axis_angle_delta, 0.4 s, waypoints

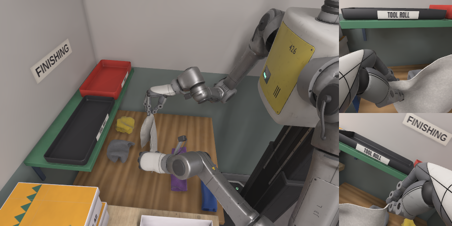R 548 -47 329, 32 20 -93, 95 -2 32, 0, tips 17 43 135, 26 54 136, 7 52 136, -11 52 131. L 530 110 223, 15 -58 -80, -99 -13 -10, 0, tips 17 -41 135, 24 -55 136, 6 -55 136, -11 -52 131. Base. Camera 437 574 885, 3 -75 -66, -100 -8 4

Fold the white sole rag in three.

right position: -0.2 -1.5 -2.1; rotation: 0.17 0.65 -0.74 3.0; gripper: 0.0; thumb: 0.3 2.0 -0.7; index: -0.4 -1.2 -0.5; middle: -0.1 -0.6 -0.3; ring: 0.0 0.0 0.0
left position: 0.4 0.3 1.2; rotation: 0.98 -0.12 0.17 7.9; gripper: 0.0; thumb: 0.3 -2.2 -0.8; index: -0.2 1.2 -0.5; middle: 0.0 0.6 -0.3; ring: 0.0 0.0 0.0
